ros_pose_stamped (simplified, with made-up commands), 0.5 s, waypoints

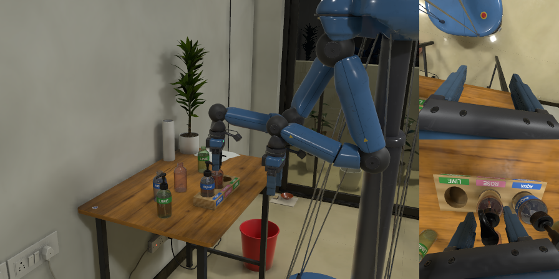R 509 8 885, 0 0 -100, -10 99 0, 50. L 243 197 902, 0 0 -100, 10 99 0, 78. Base. Camera 66 1559 1500, 28 -91 -30, -96 -29 1
right_pose: {position: {x: 0.5088, y: 0.0076, z: 0.8852}, orientation: {x: -0.052, y: 0.999, z: -0.001, w: 0.002}}
right_gripper: {position: 0.0499}
left_pose: {position: {x: 0.2432, y: 0.1966, z: 0.9016}, orientation: {x: -0.050, y: -0.999, z: -0.001, w: 0.002}}
left_gripper: {position: 0.0779}
base: {forward: 0.0000, left: 0.0000, turn_left: 0.000}

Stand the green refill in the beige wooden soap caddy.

right_pose: {position: {x: 0.5087, y: 0.0075, z: 0.9020}, orientation: {x: -0.052, y: 0.999, z: 0.005, w: 0.005}}
left_pose: {position: {x: 0.2431, y: 0.1967, z: 0.9017}, orientation: {x: -0.050, y: -0.999, z: -0.001, w: 0.002}}
left_gripper: {position: 0.0559}
